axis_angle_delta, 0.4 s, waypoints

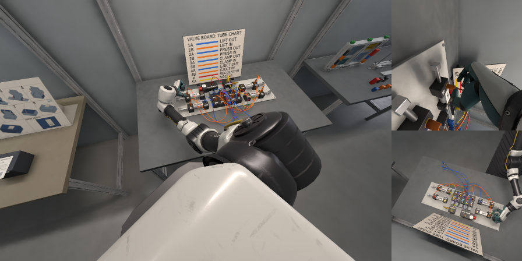R 539 -457 76, -27 -72 -64, 94 -35 0, 10, tips 17 29 107, 18 65 107, 6 43 74, -10 40 67, -22 39 59. Base. Head -45 60. Camera 41 -51 695, 35 -35 -87, -71 -71 0

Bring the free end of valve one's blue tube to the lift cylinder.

position: -4.1 5.4 5.6; rotation: -0.37 0.61 -0.70 0.1; gripper: 1.0; thumb: 0.0 0.0 0.0; index: -0.1 0.0 0.0; middle: 0.0 0.0 0.0; ring: 0.0 0.0 -0.1; little: 0.0 0.0 -0.1
base: 0.0 0.0 0.0
